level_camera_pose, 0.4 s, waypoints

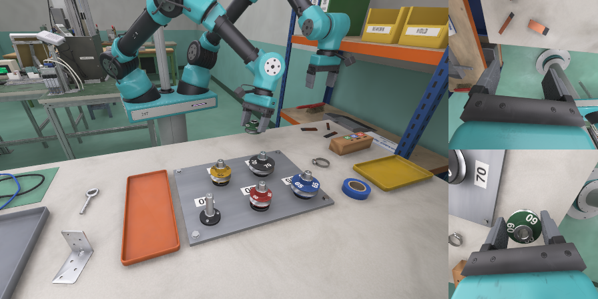R 99 305 653, -23 94 -26, -74 0 67, 59. L 369 210 828, 1 100 -1, -97 0 -24, 78. Camera 380, 0 52 85, 100 0 0
R525576413477594474426500567059 L592552457501600499403500476078

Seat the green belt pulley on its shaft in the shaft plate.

R517568392489594467405500533050
